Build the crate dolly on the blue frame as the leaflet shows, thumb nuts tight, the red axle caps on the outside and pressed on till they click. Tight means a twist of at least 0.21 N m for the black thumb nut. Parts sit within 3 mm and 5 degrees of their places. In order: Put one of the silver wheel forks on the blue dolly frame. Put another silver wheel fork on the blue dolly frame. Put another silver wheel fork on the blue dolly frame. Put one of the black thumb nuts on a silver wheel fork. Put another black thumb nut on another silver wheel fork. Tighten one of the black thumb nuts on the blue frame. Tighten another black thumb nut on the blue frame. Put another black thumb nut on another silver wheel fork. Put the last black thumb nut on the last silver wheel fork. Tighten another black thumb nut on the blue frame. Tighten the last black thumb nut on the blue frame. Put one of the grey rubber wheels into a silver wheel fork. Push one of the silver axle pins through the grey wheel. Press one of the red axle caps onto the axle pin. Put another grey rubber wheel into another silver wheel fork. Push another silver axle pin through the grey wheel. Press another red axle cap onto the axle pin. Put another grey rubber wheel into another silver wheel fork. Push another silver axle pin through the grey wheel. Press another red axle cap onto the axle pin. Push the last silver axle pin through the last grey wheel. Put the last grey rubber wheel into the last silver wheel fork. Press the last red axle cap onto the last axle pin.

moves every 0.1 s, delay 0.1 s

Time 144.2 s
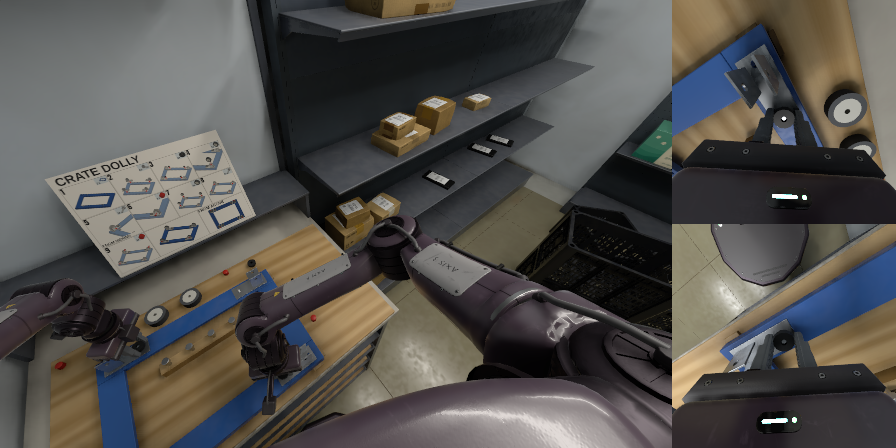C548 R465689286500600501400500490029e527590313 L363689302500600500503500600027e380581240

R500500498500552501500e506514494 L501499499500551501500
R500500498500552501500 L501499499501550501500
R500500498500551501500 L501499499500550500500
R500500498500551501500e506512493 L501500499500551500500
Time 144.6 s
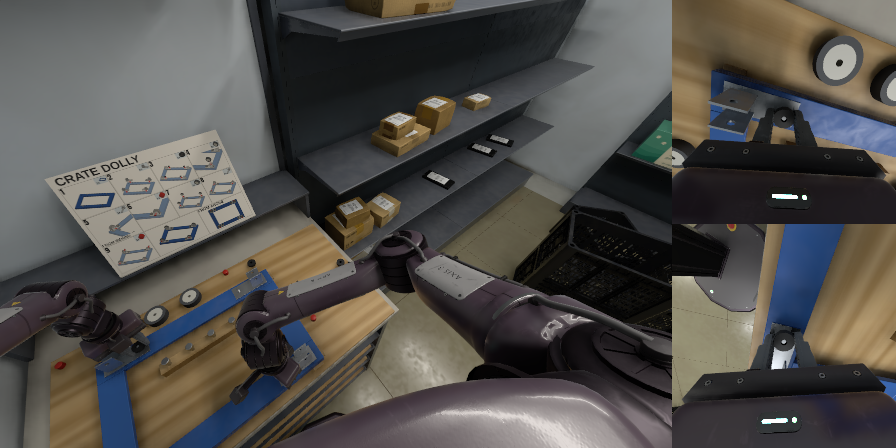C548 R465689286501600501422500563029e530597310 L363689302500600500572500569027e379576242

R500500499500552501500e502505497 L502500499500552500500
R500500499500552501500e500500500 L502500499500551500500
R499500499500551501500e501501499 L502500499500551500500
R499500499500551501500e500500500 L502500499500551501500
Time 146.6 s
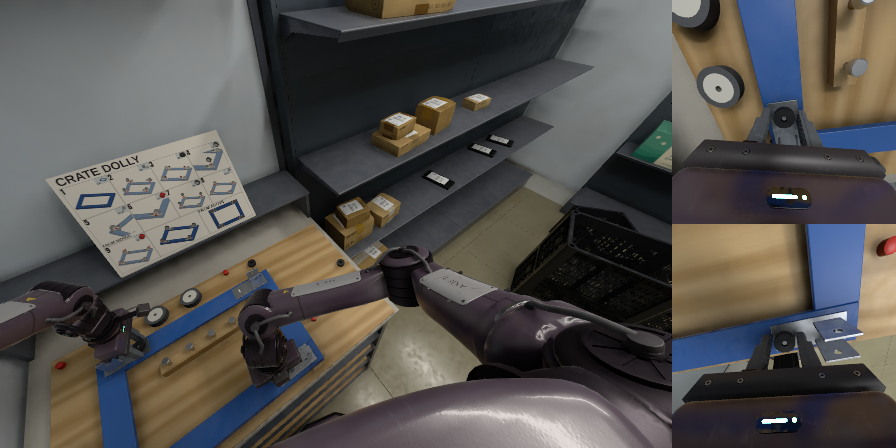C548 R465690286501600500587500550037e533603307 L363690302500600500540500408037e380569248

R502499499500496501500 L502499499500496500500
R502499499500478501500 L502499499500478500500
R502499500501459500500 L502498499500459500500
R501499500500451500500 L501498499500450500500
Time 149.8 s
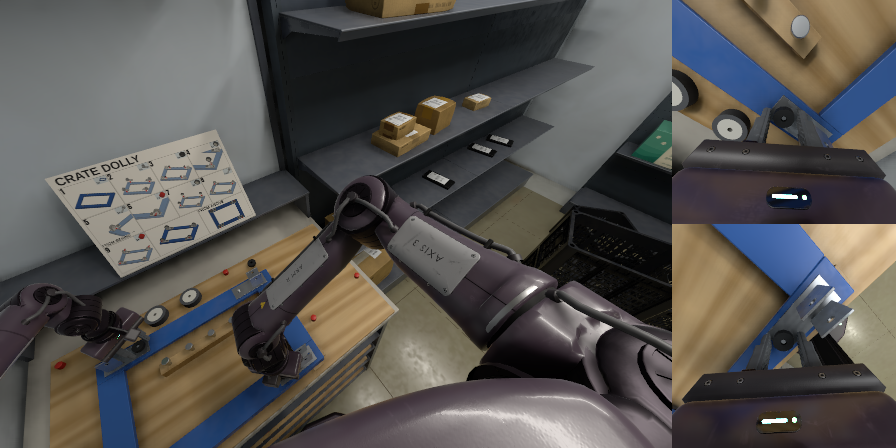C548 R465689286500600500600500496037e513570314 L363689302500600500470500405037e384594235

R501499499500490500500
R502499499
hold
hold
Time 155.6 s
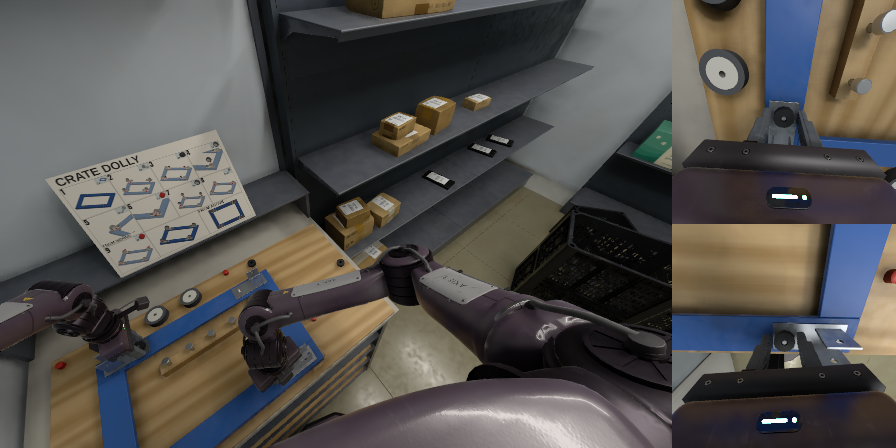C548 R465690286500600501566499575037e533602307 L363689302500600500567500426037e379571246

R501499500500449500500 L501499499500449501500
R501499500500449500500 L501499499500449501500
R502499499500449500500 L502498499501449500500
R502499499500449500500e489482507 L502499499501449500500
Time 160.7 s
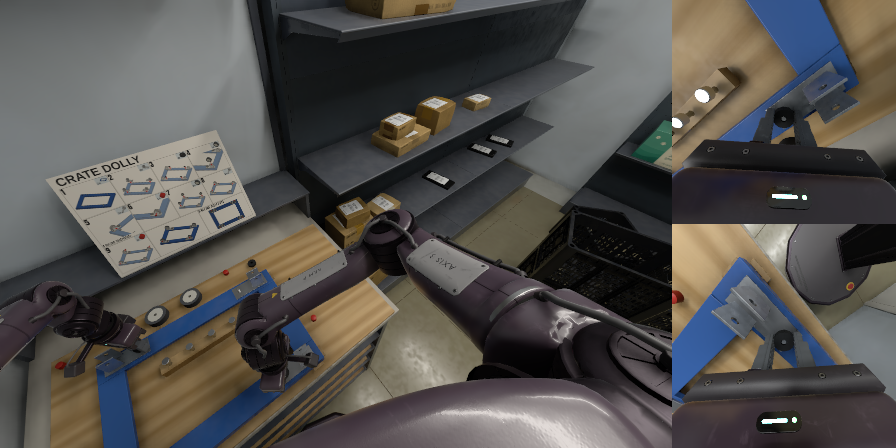C548 R465690286500600500490500400027e526588314 L363690302500600500402500520027e382588236

R501500499501551501500 L502499499500551501500
R501500499500551500500 L502499499500551501500
R501500499500551500500 L502499499500552501500
R501500498500551500500 L502499499500552501500
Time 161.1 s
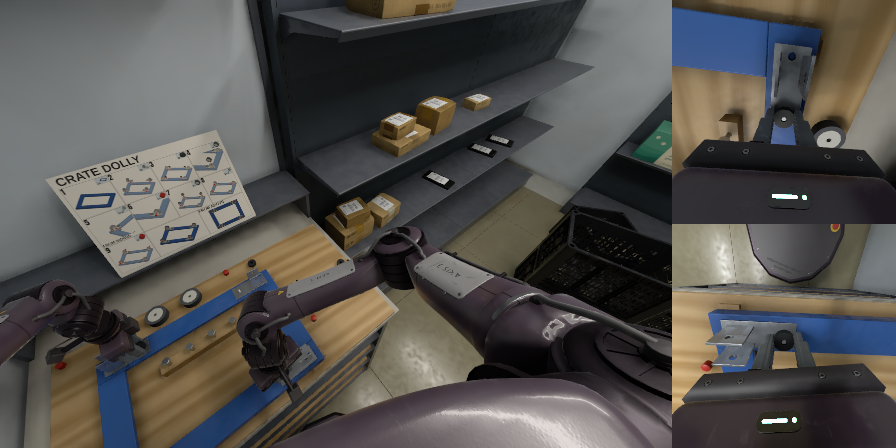C548 R465690286500600500423500436027e530596311 L363690302500600500445500583027e381585238

R501500498500551500500e504511494 L503499499500551501500
R501500498500552500500e501506497 L503499499500551501500
R501500498500551500500e498500499 L503499499500551500500
R501500498500551500500e498500499 L503499499500552500500
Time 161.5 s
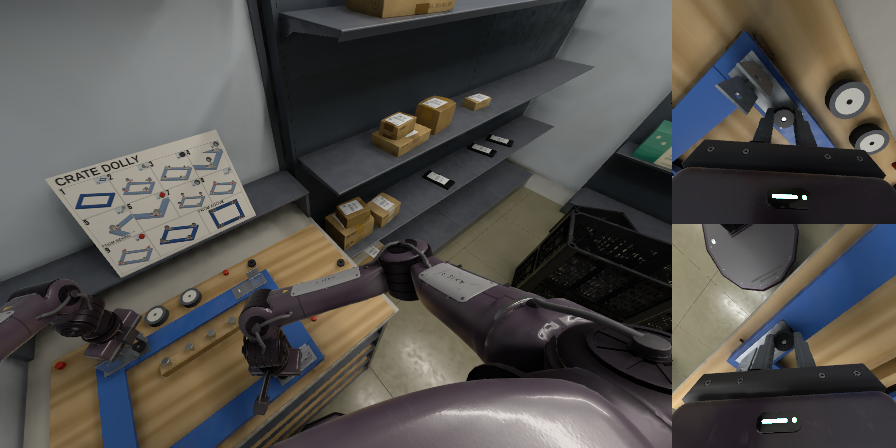C548 R465689286500600500400500510027e533600308 L363689302500600500520500598027e380582239

R501500498500551500500e497500499 L503499499500552500500
R500500498500552500500e498500499 L503499498500552500500
R500500498500551500500e498500499 L502499498500551500500
R500500499500551500500e497499500 L502499498500551500500
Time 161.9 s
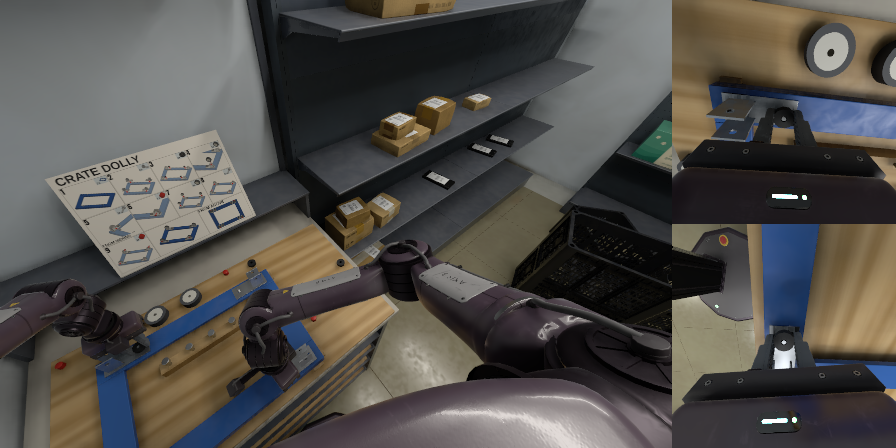C548 R465690286500600500436500577027e533601308 L363690302500600500584500555027e379578241

R500500499500552500500e498501499 L502499498500552500500
R500500499500551500500e498500500 L502499498500551500500
R500500499500551500500e498499500 L502499498500551500500e502490511
R500500499500551500500e499500499 L502499498500552500500
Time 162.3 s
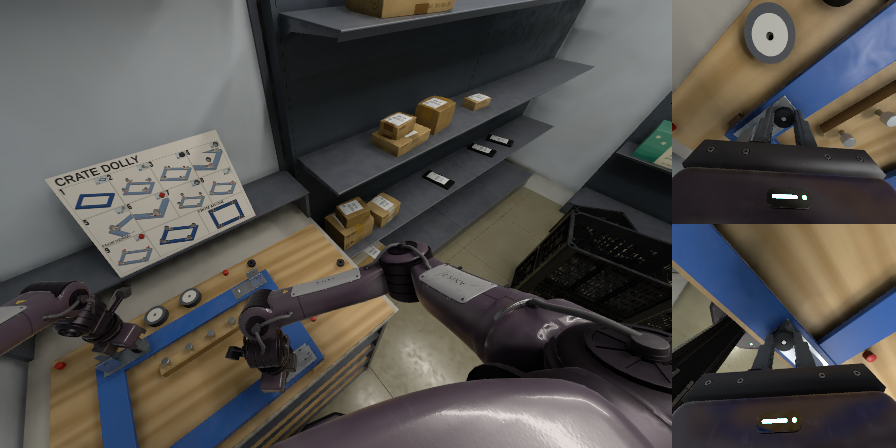C548 R465690286500600500509500600027e532601308 L363689302500600500598500480027e379575243

R500500499500552500500 L502499498500552500500
R500500499500552500500 L502499498500551500500
R500500499500540500500 L502499498500539500500
R500500500500519500500 L502499498500519500500
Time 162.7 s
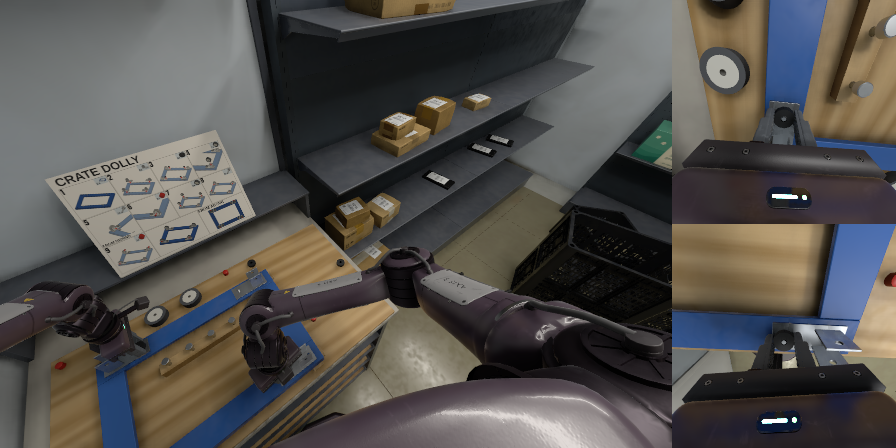C548 R465690286500600500577500564027e534604306 L363690302500600500555500416027e379570247

hold
hold
R500500500500499500510 L501499498500499500510
hold
hold
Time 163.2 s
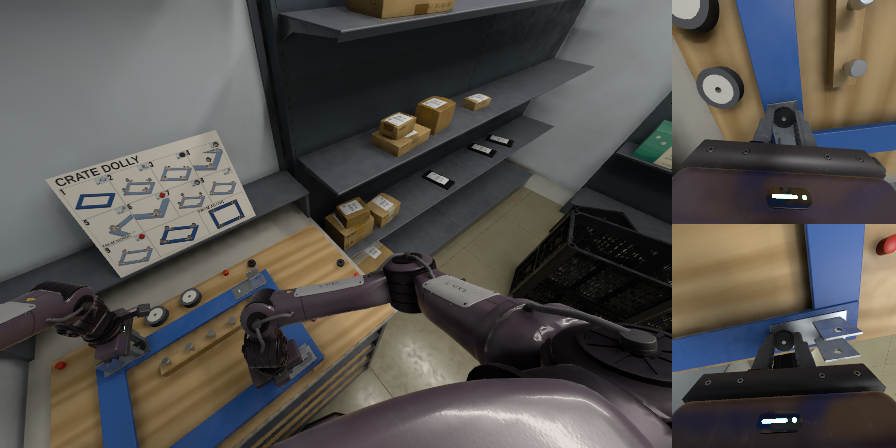C548 R465690286500600500587500550027e534605305 L363690302500600500540500408027e379569247

hold
R501500499
L502499499
R502499499500496501500e498496504 L502499500500496500500
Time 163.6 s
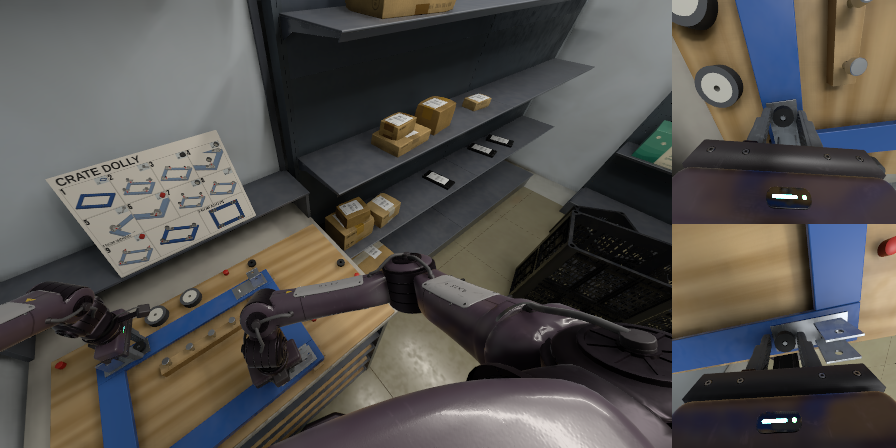C548 R465690286500600500586500550037e534605305 L363690301500600500540500408037e380569247

R502499500500478501500 L502499500500478500500
R502499500501459500500 L502498500500459500500
R501499499501450500500 L501498499500450500500
R500499499500449500500 L501499499500449500500
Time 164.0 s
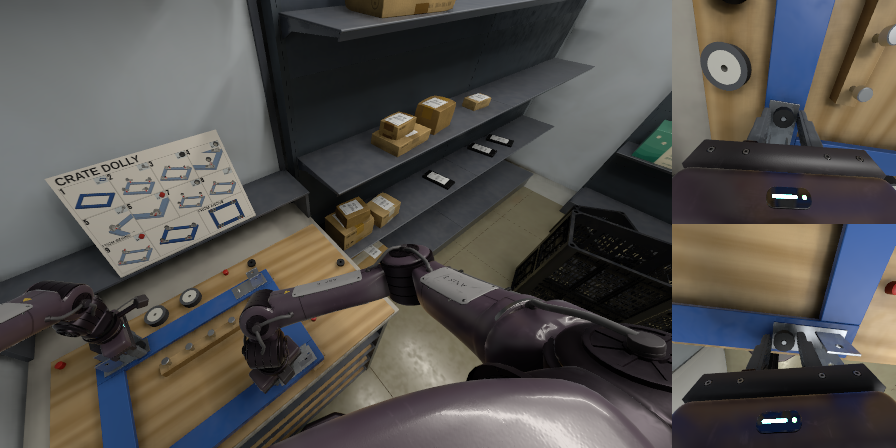C548 R465690286500600501558499581037e533602307 L363689302500600500574500433037e379571246

R501499499500449499500e490483509 L501499499500449500500
R502499499500449500500 L501499499500449501500
R502499500500449500500 L501499499500449501500
R502500500500449500500 L502499499500449500500
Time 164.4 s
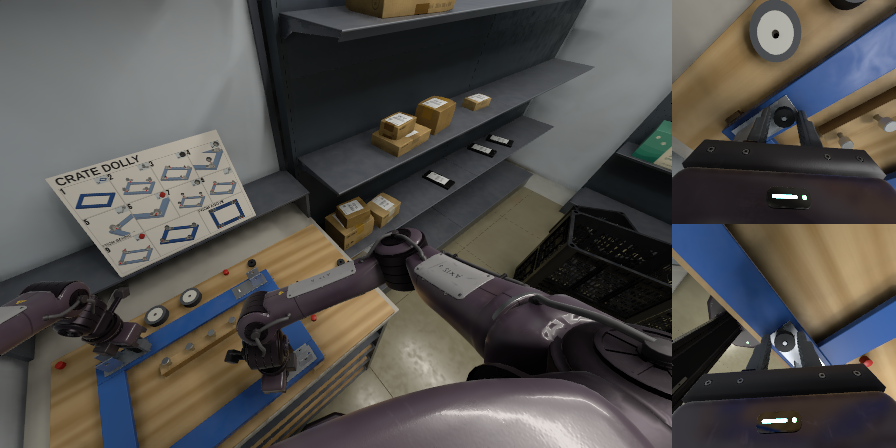C548 R465690286500600500484500599037e530596311 L363690302500600500600500505037e379575243

R501499499500448500500e488482506 L502499499500449500500
R501499499500448500500 L502499499500449500500
R501499500500449500500 L501498499500449500500
R501499499500449500500 L501498499500449500500
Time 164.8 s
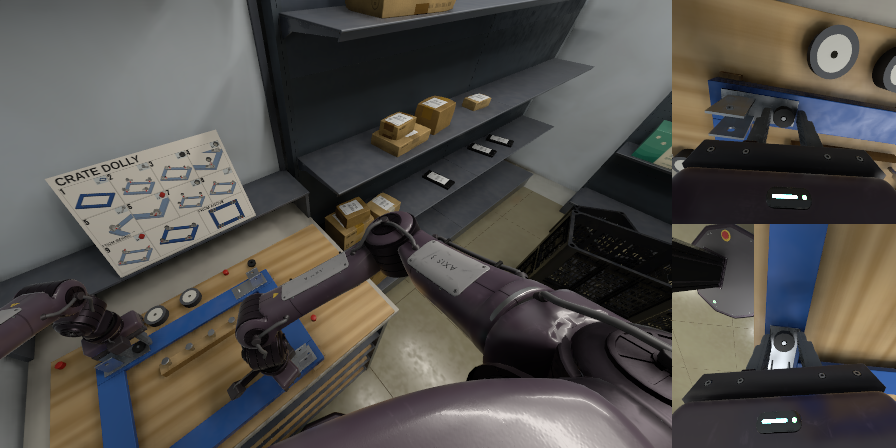C548 R465690286500600500418500558037e526588314 L363690302500600500567500574037e380579241

R501499499500449500500e485480502 L502499499500449500500
R502500499500449500500 L502499499500449500500
R501499499500449500500 L502499499500449500500
R501499499500449500500 L502499499500449501500
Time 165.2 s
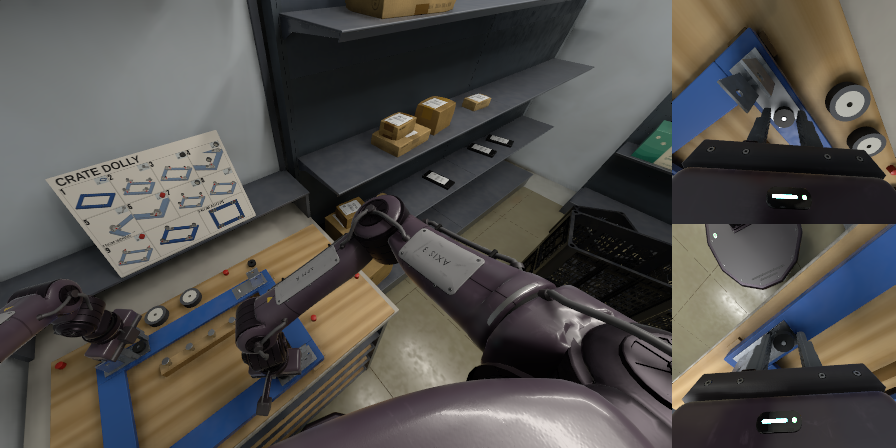C548 R465690286500600500401500484037e520580315 L363690302500600500496500600037e380583239

R502499500500449500500e489486499 L502499499500449501500
R502499500500448500500e494492499 L502499499500449500500e504507502
R501499500500449500500e497498499 L501499499500449500500
R501500499500449500500e501501500 L501498500500448500500
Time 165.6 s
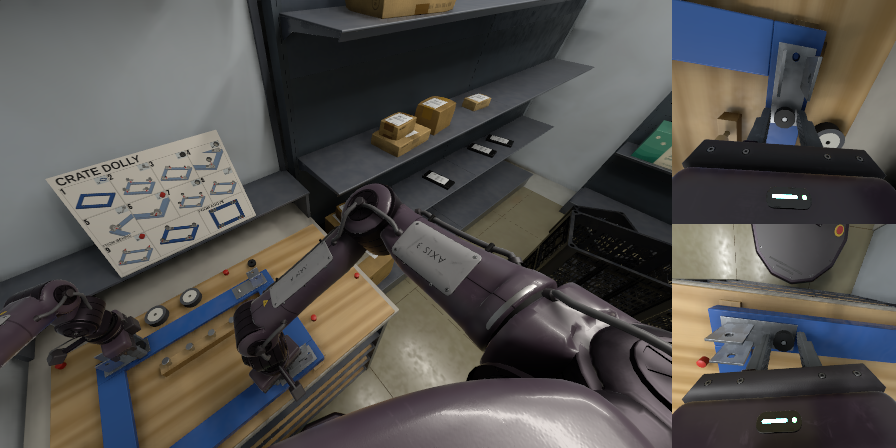C548 R465690286500600500442501419037e516575315 L363690302500600500427500568037e381586238

R502500499500448500500e501502500 L502499499500448500500
R502499499500449500500e500500500 L502498499500449500500
R501499500500449500500e498499499 L502498498500449500500
R501500499500448500500e499501499 L501499498501449500500
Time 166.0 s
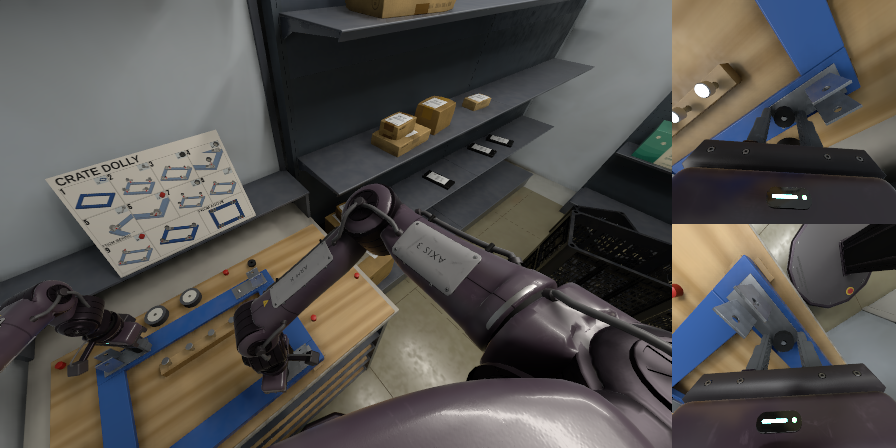C548 R465690286500600500516500401037e516575315 L363690302500600500400500495037e382590237

R501500499500449500500e502504500 L501499499501449500500
R501499499500449500500e502503500 L502499499500449500500
R501499500500448500500e497498499 L502499499500449500500
R501499500500452500500 L502499499500453500500
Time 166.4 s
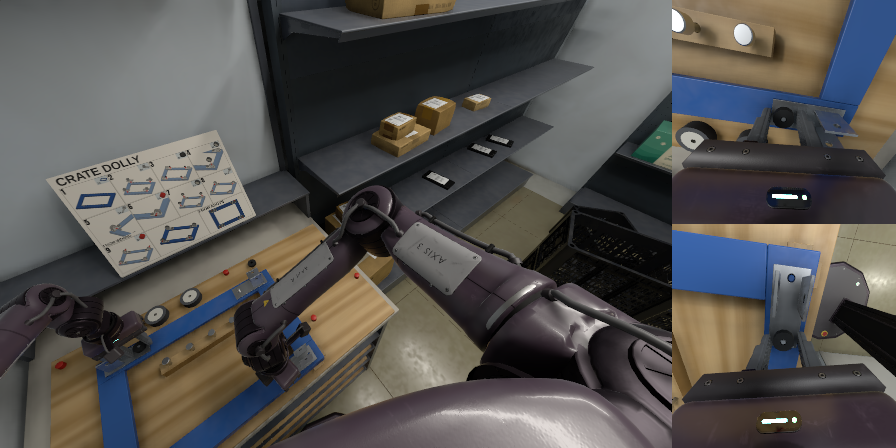C548 R465690286500600500581500442037e517576315 L363690302500600500432500426037e384593235

R501499500500471500500 L501499499500471500500
R501499499500490500500 L501498499500490500500
hold
hold
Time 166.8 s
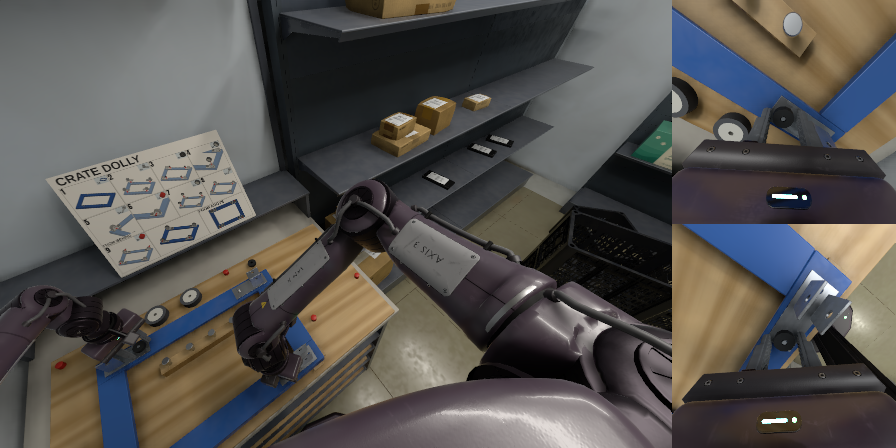C548 R465690286500600500597500475037e514572314 L363690302500600500463500407037e385595235

hold
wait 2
L501498500
hold
hold
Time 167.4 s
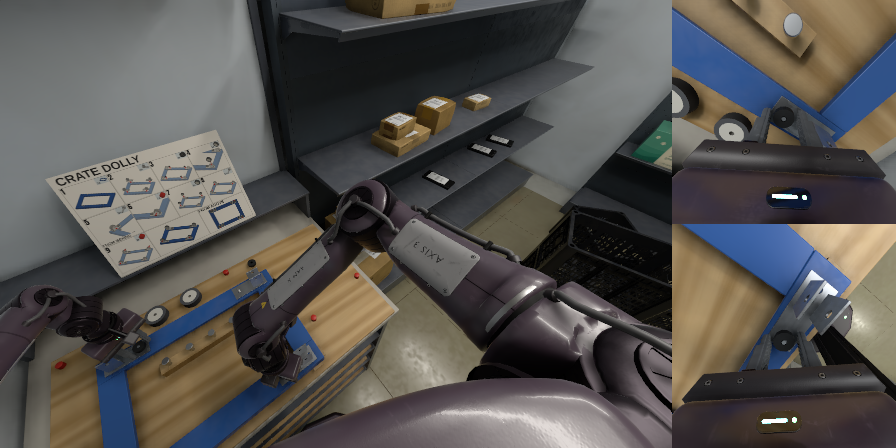C548 R465690286500600500597500475037e514572314 L363690302500600500463500407037e385595235

hold
R501500499500500500463 L502499499500500500463
hold
R502499500
R502499500
hold
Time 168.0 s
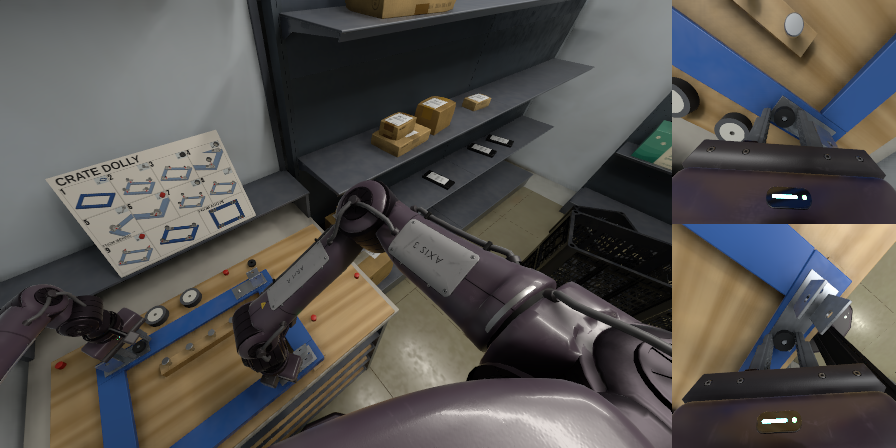C548 R465690286500600500597500475027e514572314 L363690302500600500462500407035e385595235

hold
R501499500500512500500 L501498499500511500500
R501499500500533501500 L501499499500532500500
R501499500500547501500 L501499499500547501500
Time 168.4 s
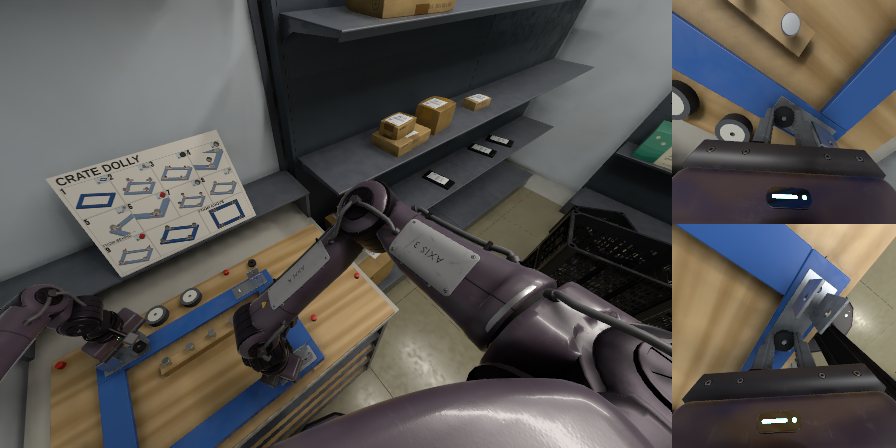C548 R465690286500600500595500468027e515573315 L363690302500600500456500410027e385595236

R501499499500551501500 L501499499500551500500
R501499499500551501500 L501499499500551500500
R501499499500551501500 L501499499500551500500
R502499499500551501500 L501499499500551500500e498490506
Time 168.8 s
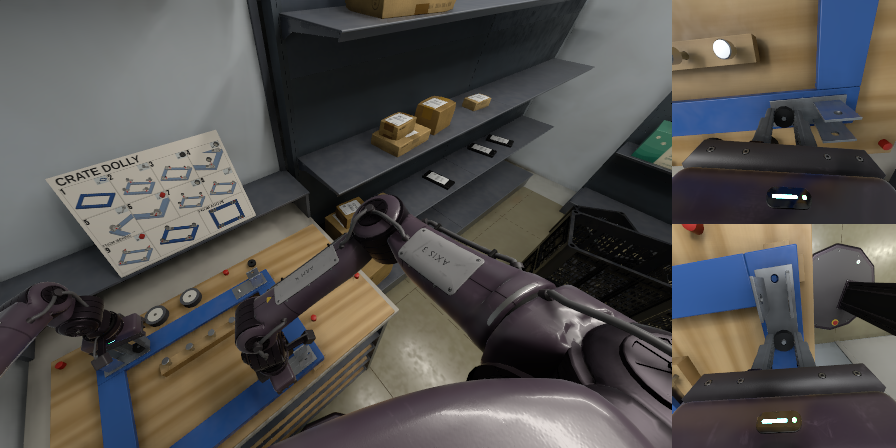C548 R465690286500600500548500412027e521581315 L363690302500600500407500464027e383592236

R502499499500551501500 L501499499500551500500
R502499499500551500500 L501499499500551500500
R502499499500551500500 L501499499500551500500
R502499499500551500500 L501499499500551500500
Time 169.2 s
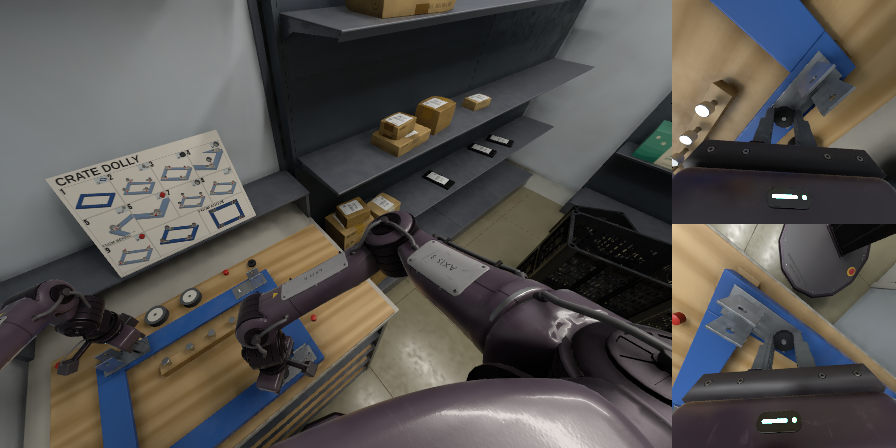C548 R465690286500600500472500404027e526589313 L363690302500600500408500540027e382588237

R501499498500551500500 L501499499500551500500
R501499498501551500500 L501499499500551500500
R501499498500552500500 L501499499500551500500
R501499498500552500500 L501499499500551500500
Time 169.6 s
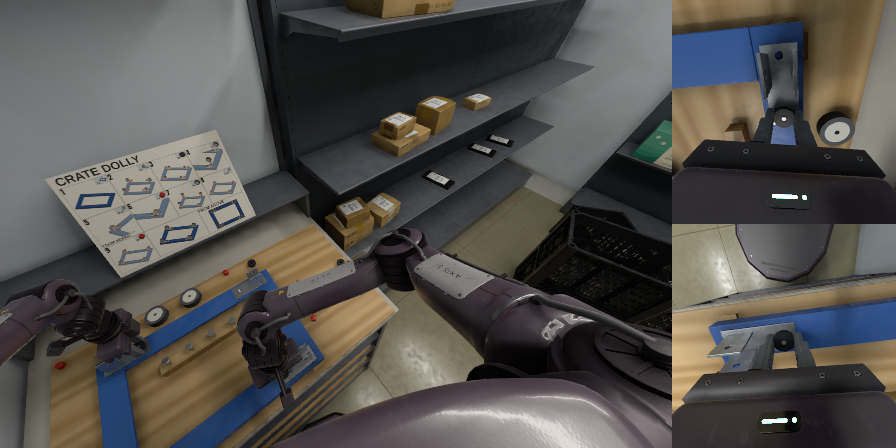C548 R465690286500600500412500452027e530597310 L363690302500600500463500593027e380585238

R501499498500551500500e503509494 L501499499500552500500
R501499498500551500500e500504497 L501499499500552500500
R501499498500551500500e498500500 L501499499500551500500e500490510
R501499498500551500500e499500499 L501499499500551500500
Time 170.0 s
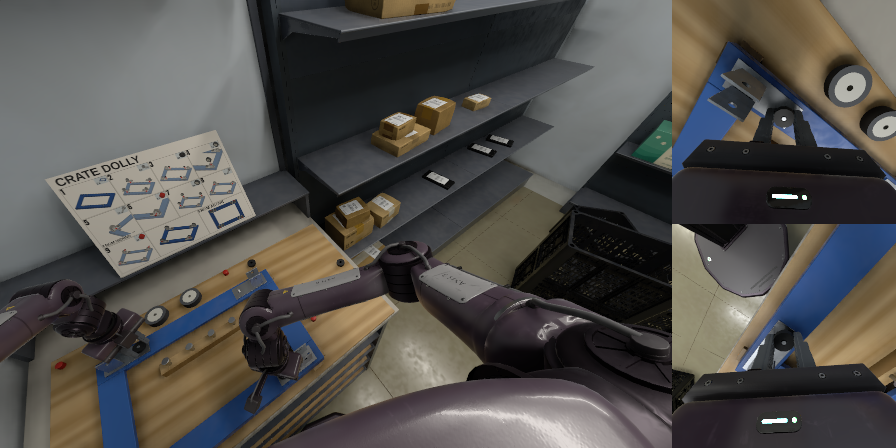C548 R465690286500600500404500529027e533601308 L363690302500600500540500592027e380581240

R500499498500551500500e498499500 L501499499500551500500
R500499498500551500500e498499500 L501499500500551500500
R500499498500551500500e499501499 L501499500500551500500
R500499499500551500500e498499500 L501499500500551500500
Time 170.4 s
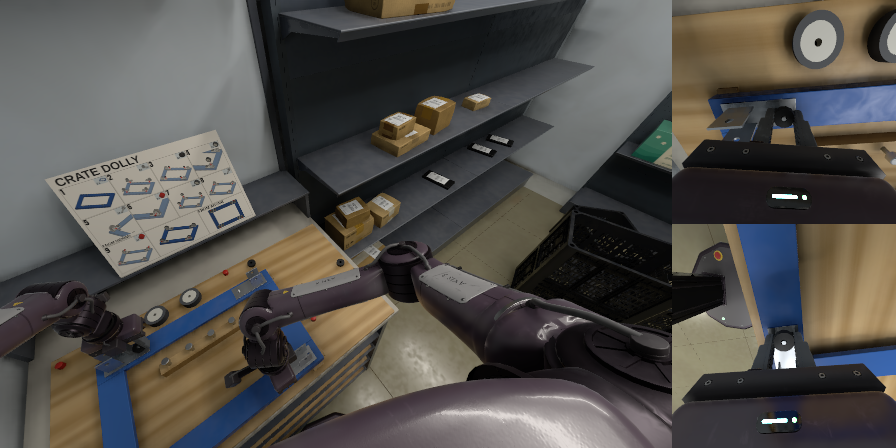C548 R465690286500600500452500588027e532601308 L363690302500600500593500537027e379577243

R500499499500551501500e499500500 L502499500500551501500
R500499499500552501500e499500500 L502499499500551501500
R500499499500552501500e499500500 L502499499500551500500
R500499499500552501500e499500499 L502499499500552500500
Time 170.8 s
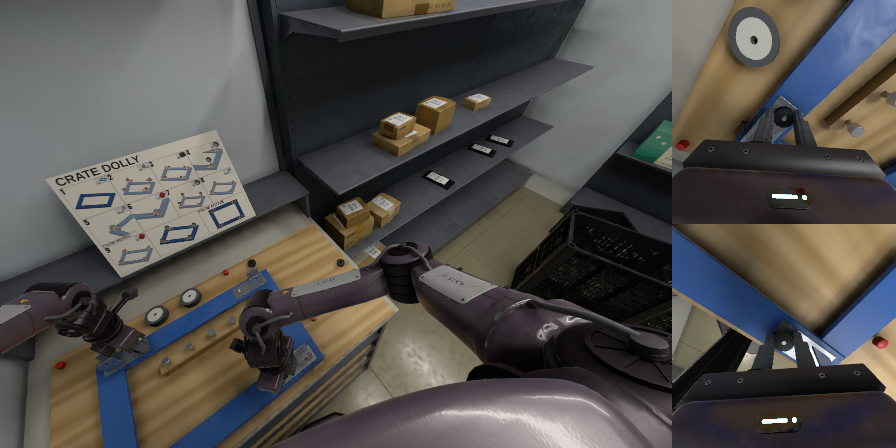C548 R465690286500600500528500596027e533601308 L363690302500600500592500461027e379573245

R500499499500551501500 L502499499500551500500
R500499499500539501500 L502499499500539500500
R500499500500519500500 L502499499500519500500
hold
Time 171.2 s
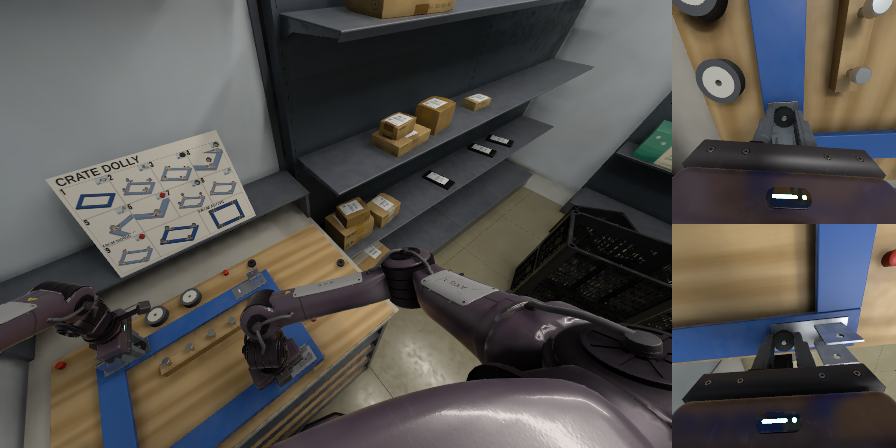C548 R465690286500600500584500554027e534604306 L363690302500600500544500410027e380569248

hold
R500499500500500500510 L502499499500500500510
hold
hold
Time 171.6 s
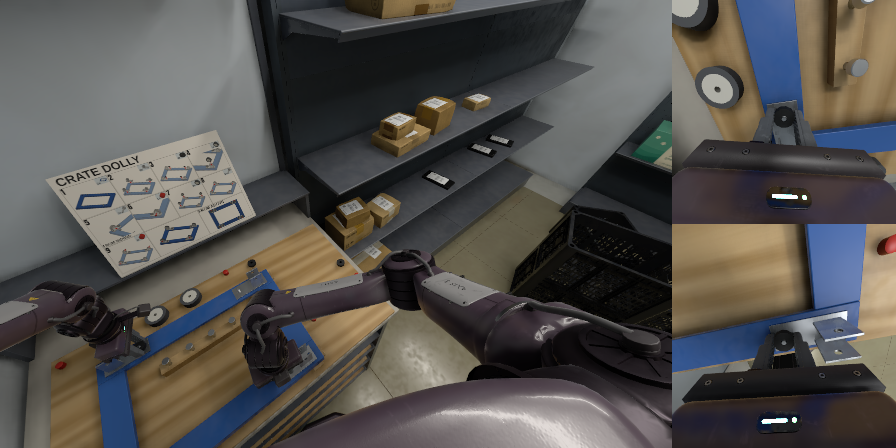C548 R465690286500600500587500550027e534604306 L363690302500600500540500408027e380569248

hold
R502500499500496500500 L500499499500496501500
R502500499500478500500 L501498499500477501500
R502499499501459500500e493487509 L501498499500458500500
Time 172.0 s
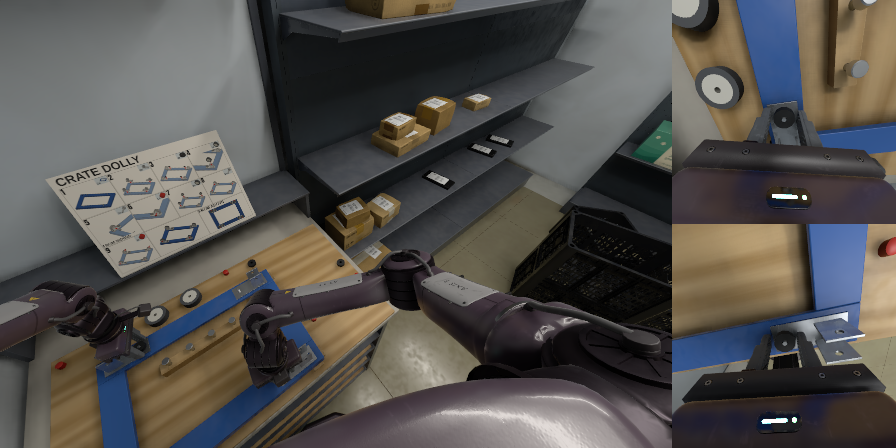C548 R465690286500600500586500552037e534604306 L363690302500600500542500409037e380569248

R501499499500450501500 L501499499501451500500
R501499499500449500500 L501499498501449500500
R501499499500449500500 L501499499500449500500
R501499500500449500500e489482508 L501499499500449500500
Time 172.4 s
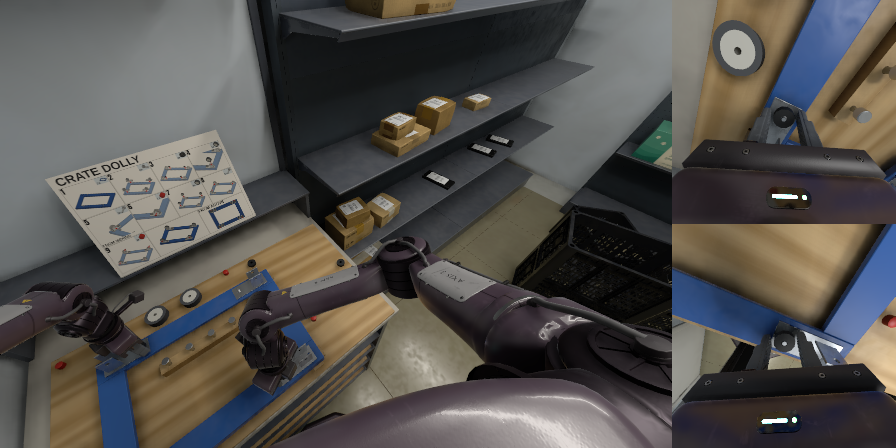C548 R465690286500600500532500595037e531599309 L363690302500600500590500457037e379573245

R502500500500449500500 L502498499500449500500
R502499500500449500500 L501498499500449500500
R501499499500448500500 L502499499500449500500
R501499499500448500500 L502499499500449500500
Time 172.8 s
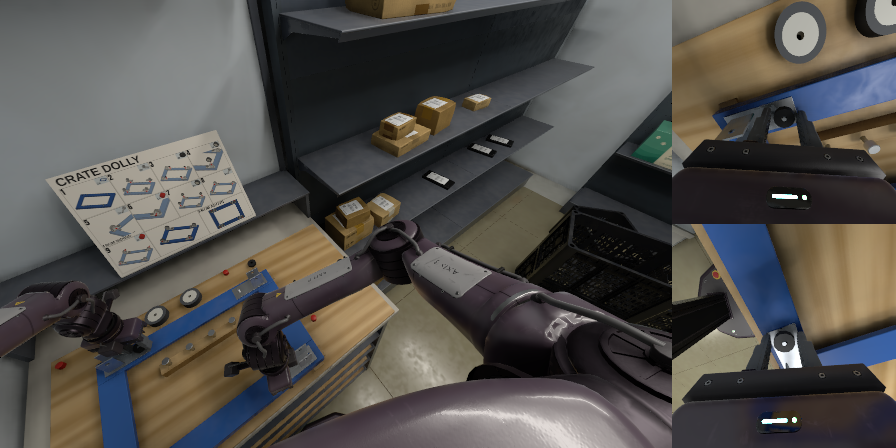C548 R465690286500600500456500590037e527591313 L363690302500600500594500534037e379577242

R501499499500449500500e486481504 L502499499500449500500
R501499500500450500500 L501499499500449500500
R502499500500449500500 L501499499500449500500
R502499499500449500500 L501498499500449500500
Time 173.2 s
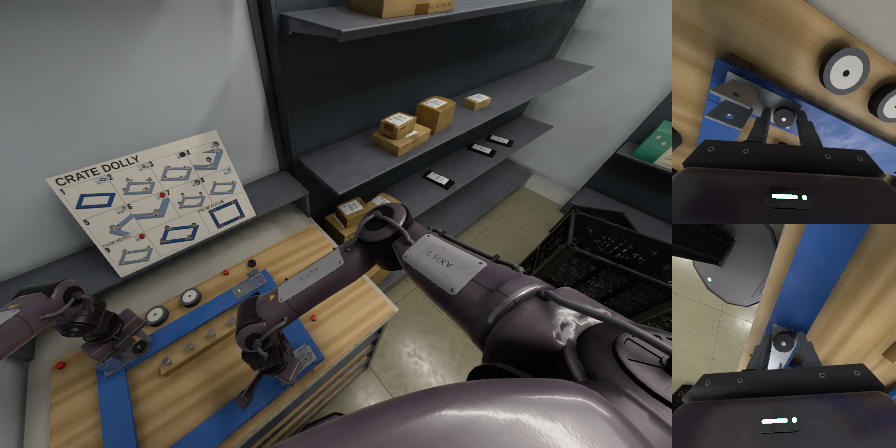C548 R465690286500600500405500532037e522583315 L363690302500600500543500590037e380581240

R501499499500449500500e484480499 L502498499500448500500
R501499499500449500500e488485499 L502499499500449500500
R501499500500449500500e496493500 L502499499500449500500
R502500500500449500500e499498500 L502499499500449500500
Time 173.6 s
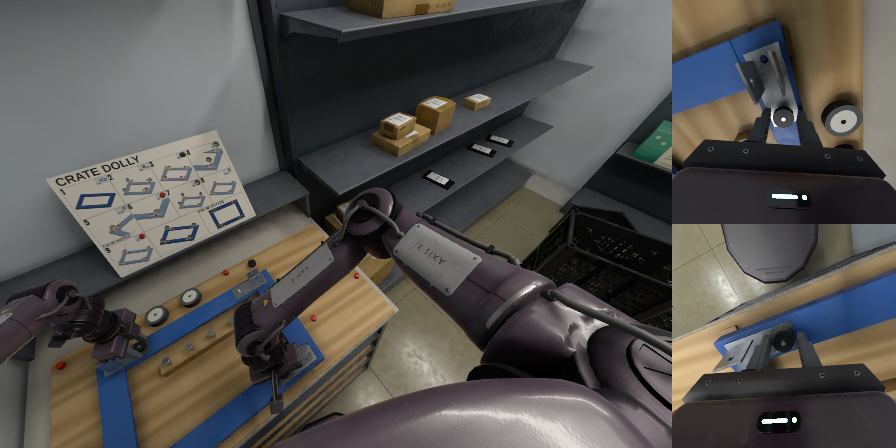C548 R465690286501600500410501456037e517576315 L363690302500600500466500594037e381585238

R501499500500449501500e500500500 L502499499500449500500
R501499499500449501500e500501500 L502499499500449500500
R501500499500449500500e498500499 L502498500500449500500
R501500500500449500500e498500499 L502499499500449500500
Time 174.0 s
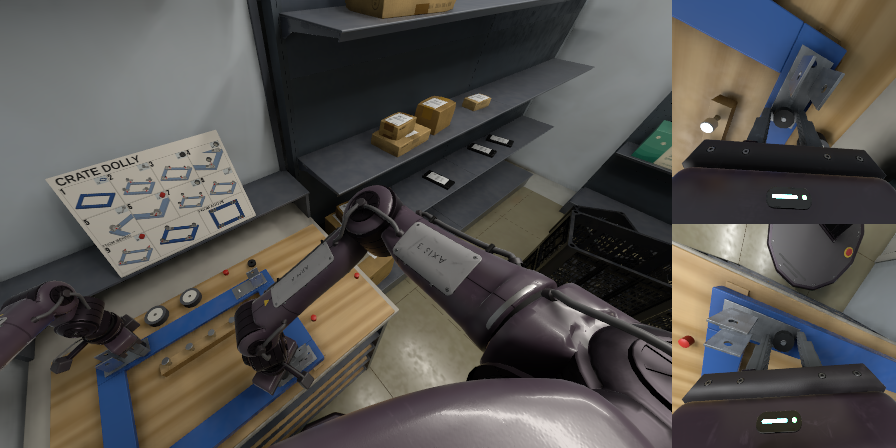C548 R465690286500600500467500406037e517575315 L363690302500600500410500543037e382588237

R501499500500449500500e501501500 L501499499500449500500
R502499499500452500500e500500500 L501499499500449500500
R502499499500470500500 L502498499500449500500
L502498499500449500500
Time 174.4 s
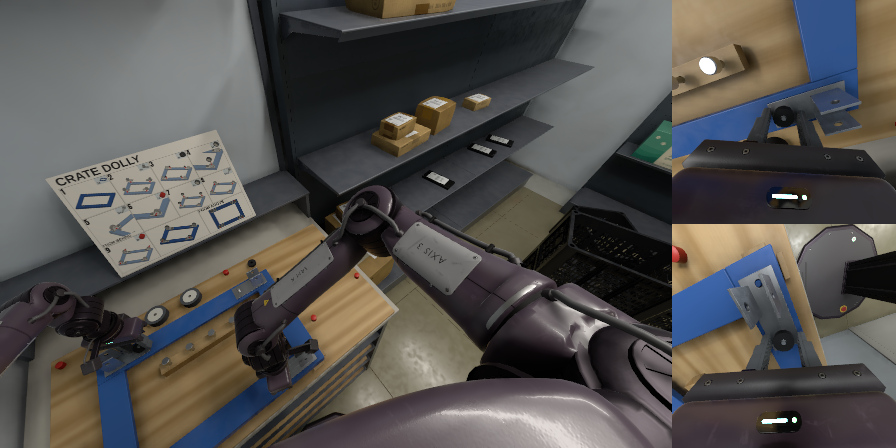C548 R465690286500600500542500409037e517575315 L363690302500600500406500467037e383592236

L501499499500448500500
R501500499 L502499499500452500500e504504503
L502499499500471500500
L501498499500490500500
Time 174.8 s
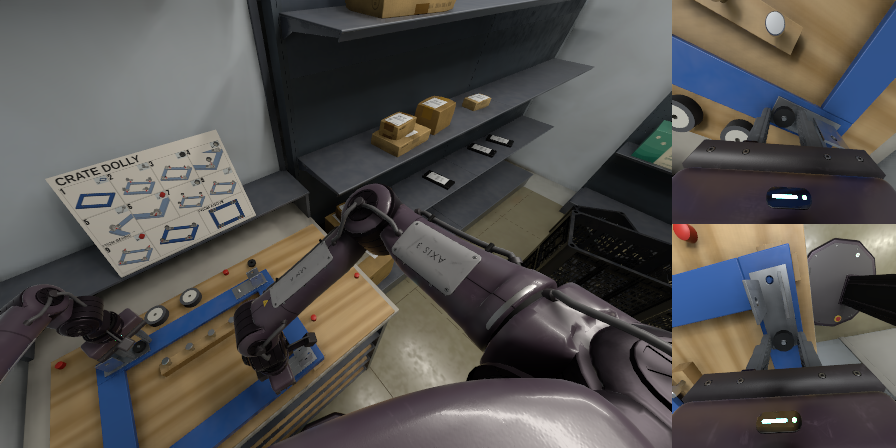C548 R465690286500600500550500413037e516575315 L363690302500600500455500410037e385595235

hold
hold
R502499499500500500463 L502499499500501500463
hold
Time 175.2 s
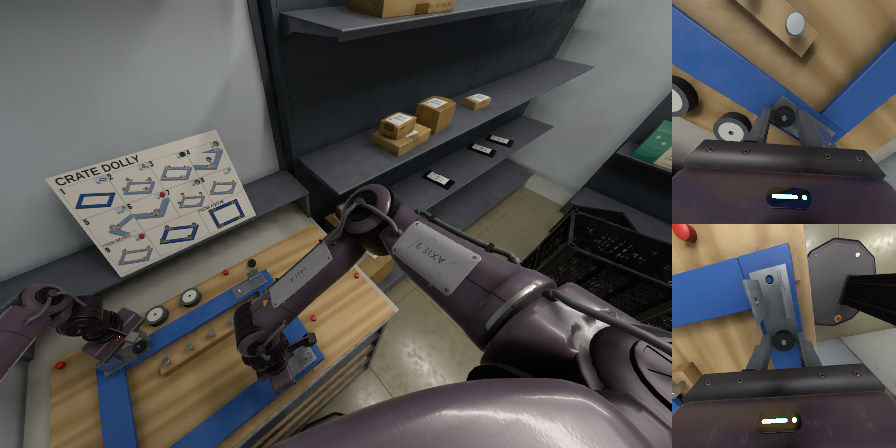C548 R465690286500600500549500413037e516575315 L363690302500600500464500407037e385594235

hold
R501500500
hold
hold
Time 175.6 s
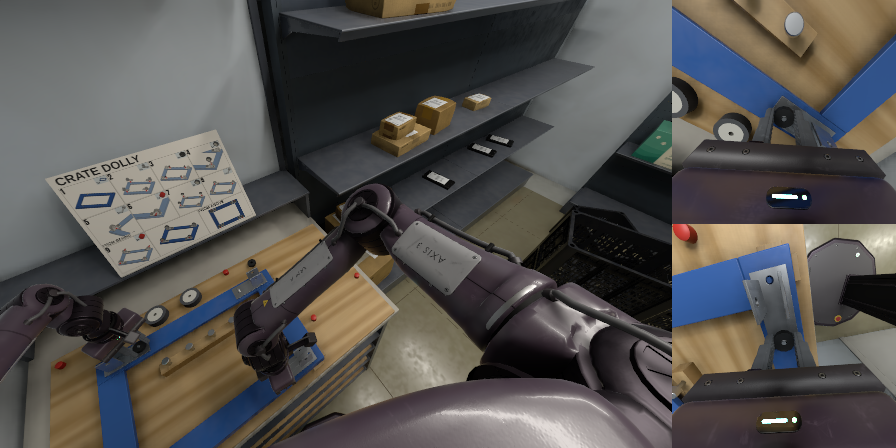C548 R465690286500600500549500413027e516575315 L363690302500600500463500407027e385595236

L501498499501503500500
L501498499501521500500
L501498499500541501500
L501499499500550500500
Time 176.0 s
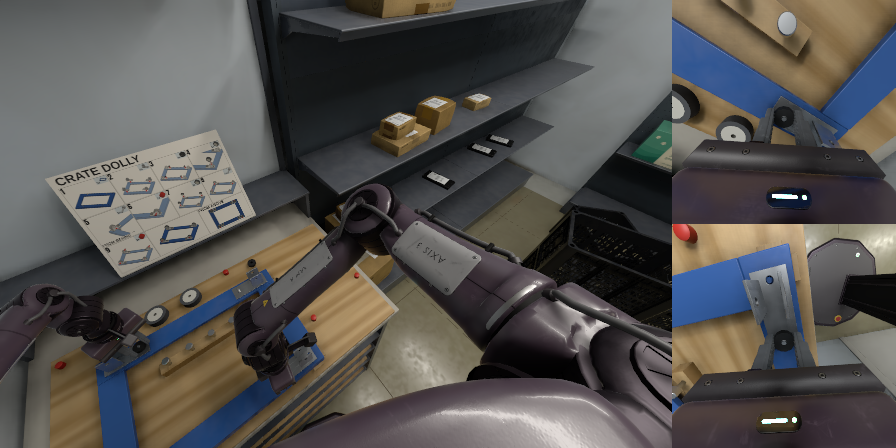C548 R465690286500600500549500413027e516575315 L363690302500600500451500413027e384594236

R501500499500503500500 L501499499501551500500
R501500499500522500500 L501499499501551500500
R501500499500542500500 L501499499500551500500
R501500499500550500500 L501499499500551500500
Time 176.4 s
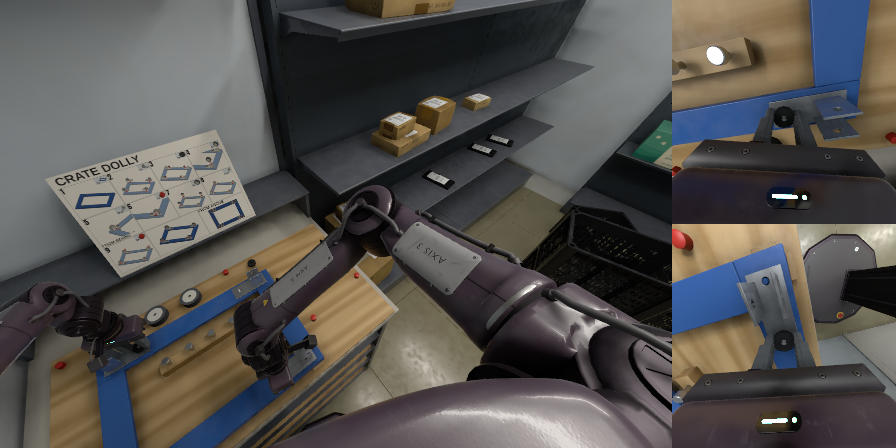C548 R465690286500600500537500407027e517576315 L363690302500600500404500472027e383591236

R501500499500552501500 L501499499500551500500
R501500499500553501500 L501499499500551500500
R501500499500552500500 L501499499500551500500
R501500499500552500500 L501499499500551500500e499490508
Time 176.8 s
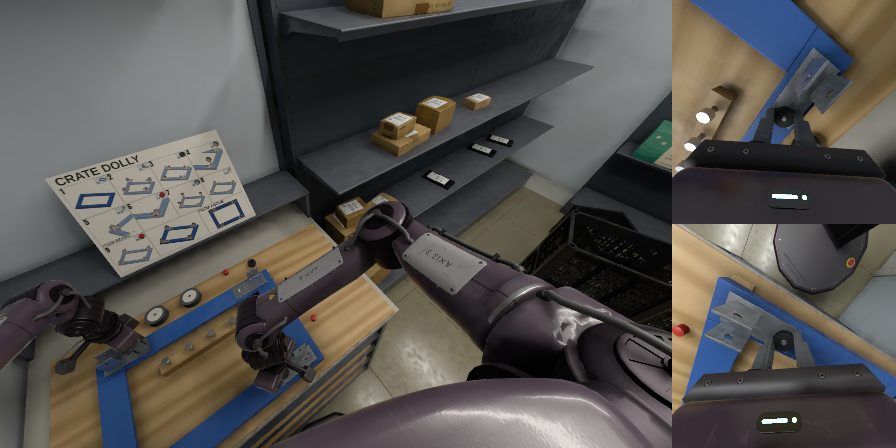C548 R465690286500600500461500408027e523585314 L363690302500600500412500548027e382588237

R501500499500553500500 L501499499500551500500
R501500499500552500500 L501499499500551500500
R501500499500552500500 L501499499500551500500
R501500499500552500500 L501499499500551500500
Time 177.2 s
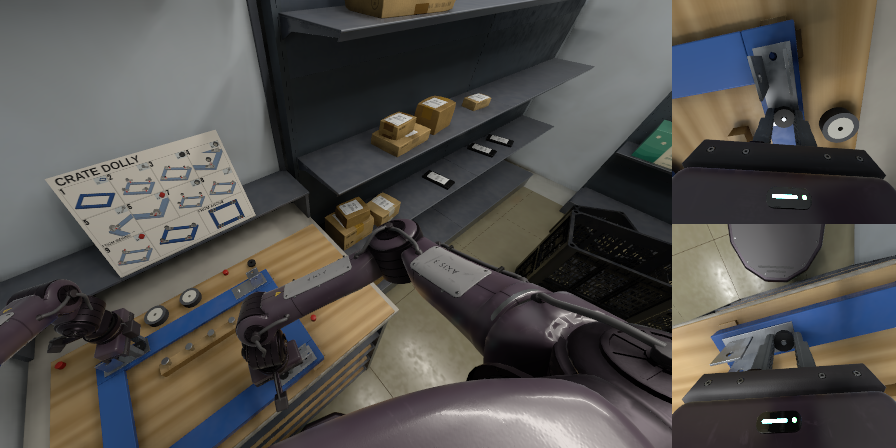C548 R465690286500600500407500464027e528593312 L363690302500600500472500596027e380584239

R501500499500552500500 L501499499500551500500
R501500499500552500500 L501499499500551500500
R501500499500552500500 L501499499500551500500
R501500499500552500500e501505496 L501499499500551500500
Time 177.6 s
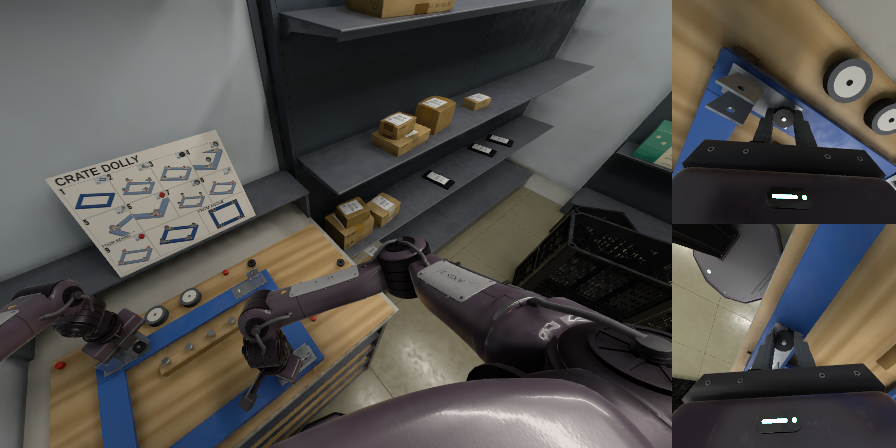C548 R465690286500600500409500542027e532600309 L363690302500600500548500588027e380581240

R500500499500552500500e499501499 L501499499500551500500
R500500499500552500500e499501499 L501499499500551501500
R500500499500553500500e498499500 L501499500500551501500
R500500499500552500500e499501499 L501499500500551500500
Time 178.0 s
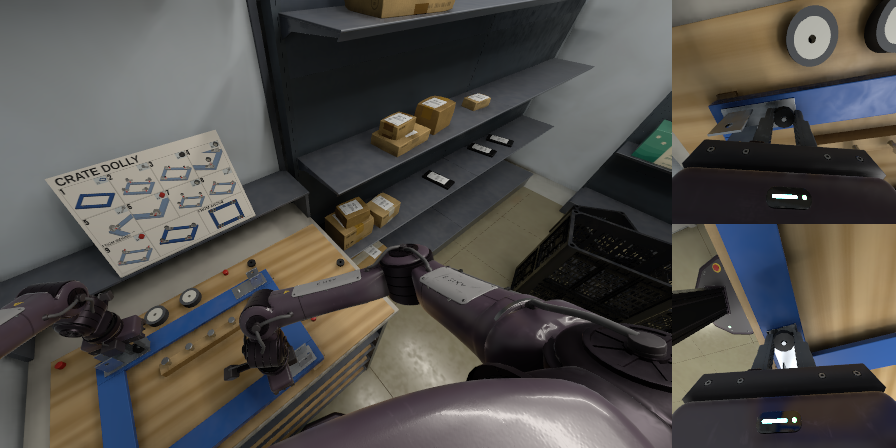C548 R465690286500600500466500594027e533602307 L363690302500600500596500529027e379577243

R500500499500552500500e499500499 L501499500500551500500
R500500499500552500500e499500499 L501499499500551501500
R500500499500549500500e499499500 L502499499500548500500
R500500499500531500500 L502499499500530500500
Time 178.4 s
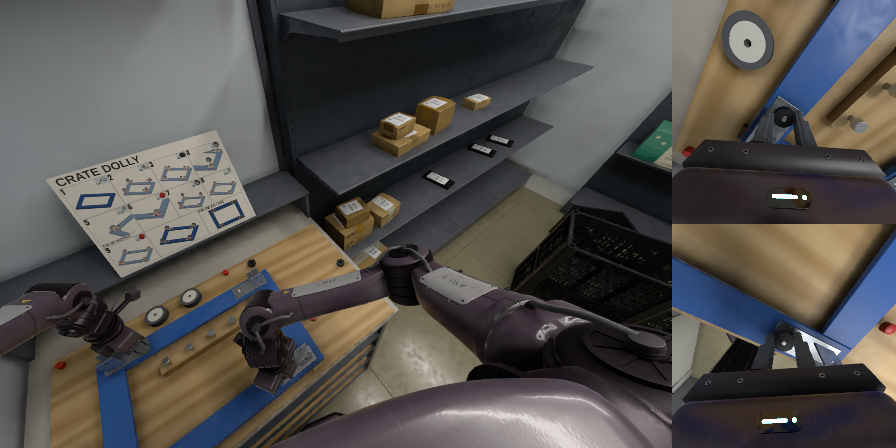C548 R465690286500600500543500590027e533602307 L363690302500600500589500454027e379574245

hold
L502499499500503500500
hold
R500500499500502501521 L502499499500502500521
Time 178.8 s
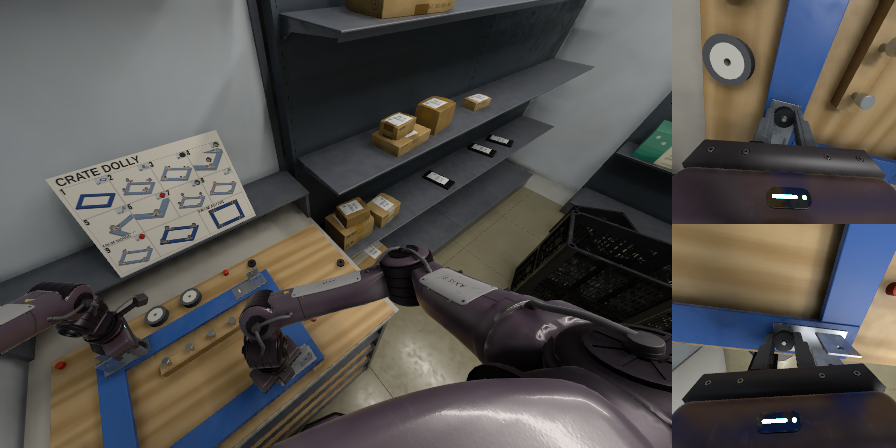C548 R465690286501600500565500576027e533603307 L363690302500600500574500433027e380572246

hold
hold
hold
hold
